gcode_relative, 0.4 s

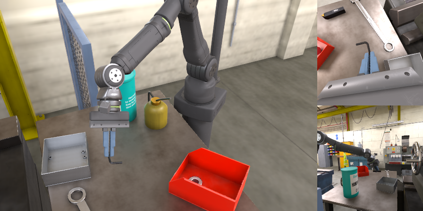R 718 0 123, 54 31 -79, 68 -71 19, 4. Camera 1150 418 736, -69 -40 -60, -50 86 0

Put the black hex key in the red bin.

G91 G1 X-29.7 Y90.5 Z18.2 A2.4 B-6.3 C-2.1 S0.0
